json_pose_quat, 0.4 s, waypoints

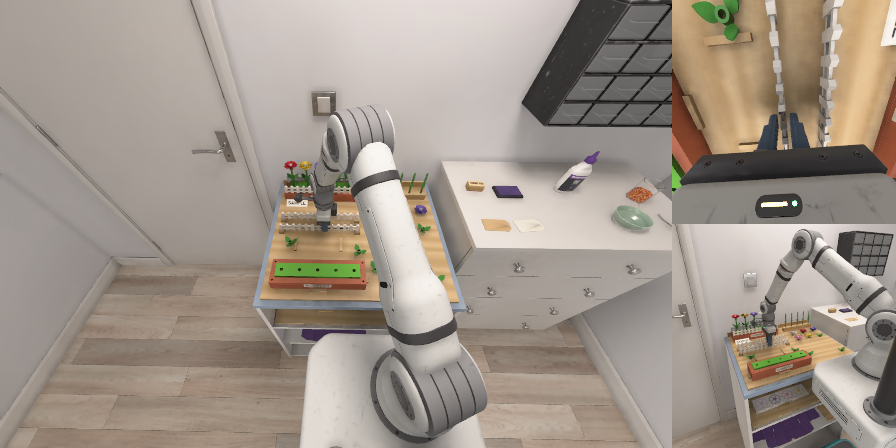R 589 213 50, 0 0 -100, 100 1 0, 16. Base. Head 2 51. Camera 0 153 793, 63 2 -78, 3 -100 0
{"arm": {"position": [0.589, 0.213, 0.050], "rotation": [0.001, 0.703, 0.711, -0.001], "gripper": 0.016}, "base": [0.000, 0.000, 0.000], "head": [0.031, 0.890]}

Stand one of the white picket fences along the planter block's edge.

{"arm": {"gripper": 0.007}, "head": [0.029, 0.888]}
